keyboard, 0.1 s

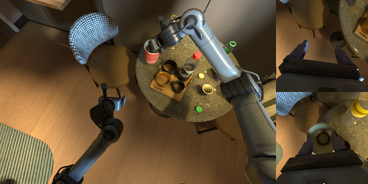R 83 542 471, -21 86 47, 91 0 42, 63. L -125 640 216, 5 82 57, 100 0 -9, 91. Base. Camera 1541, 0 93 36, 100 0 0

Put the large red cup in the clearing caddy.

R> d15 r11 s20 q1 z2
